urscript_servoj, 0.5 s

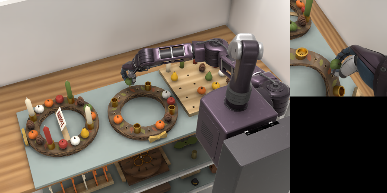R joints 83 3 -95 72 -127 62 -120, 580 132 975, 0 0 -100, 94 34 0, 30, tips 13 18 104, 20 60 105, 5 60 105, -8 36 47, -18 35 43. Torso joints 714. Base. Camera -514 516 2074, 64 -27 -72, -40 -92 -1
servoj([1.4556, 0.0447, -1.6555, 1.2606, -2.2083, 1.0737, -2.0908])
rq_move(162)
set_thumb([0.013, 0.018, 0.104])
set_index([0.020, 0.060, 0.105])
set_middle([0.005, 0.060, 0.105])
set_ring([-0.008, 0.036, 0.047])
set_little([-0.018, 0.035, 0.043])
set_torso([0.714])
set_base([0.000, 0.000, 0.0000])

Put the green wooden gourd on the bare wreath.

servoj([1.4223, -0.0052, -1.6718, 1.1850, -2.2357, 1.0351, -2.0900])
rq_move(211)
set_thumb([0.015, 0.041, 0.097])
set_index([0.019, 0.048, 0.102])
set_middle([0.005, 0.048, 0.101])
set_little([-0.018, 0.034, 0.043])
set_base([0.000, 0.000, 0.0001])
